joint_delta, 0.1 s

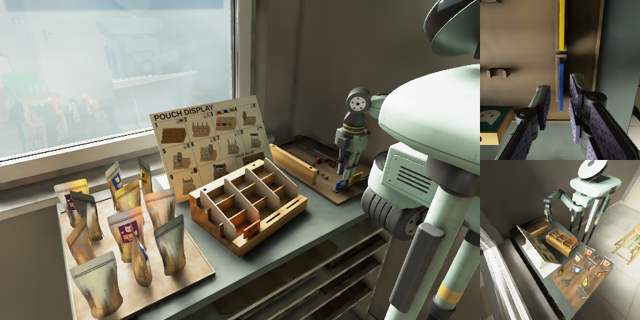R joints 102 99 -70 131 111 -99 -57, 501 -189 81, 0 0 -100, -100 0 0, 20. Torso joints 602. Base. Camera -19 571 585, 74 -48 -48, -55 -84 0

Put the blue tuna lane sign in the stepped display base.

R500499498504496502502500 B500500500
